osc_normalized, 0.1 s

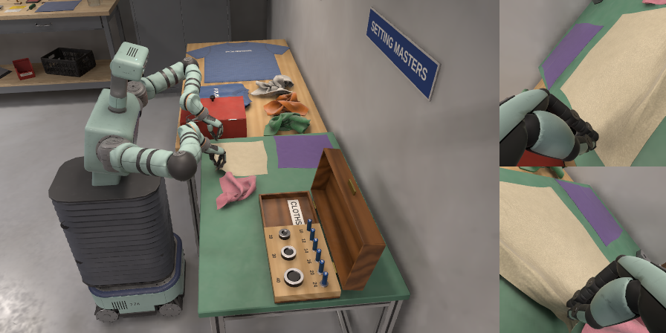R 462 -102 889, 2 0 -100, 99 11 2, 0, tips 11 34 105, 18 39 105, 3 40 105. L 461 103 890, 2 -1 -100, -99 11 -2, 0, tips 11 -38 103, 18 -41 105, 3 -39 105. Base. Camera 482 -1397 1847, 7 80 -60, 100 -10 -2

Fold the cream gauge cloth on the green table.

[0.000, 0.000, 0.000, 0.000, 0.000, 0.000, 1.00, 0.000, 0.000, 0.000, 0.000, 0.000, 0.000, 0.000, 0.000, 0.000, 0.001, 0.000, 0.006, 0.000, 0.000, 0.000, 1.00, 0.002, -0.007, 0.002, -0.004, 0.007, 0.003, 0.006, 0.006, 0.001, 0.000, 0.000, 0.000]
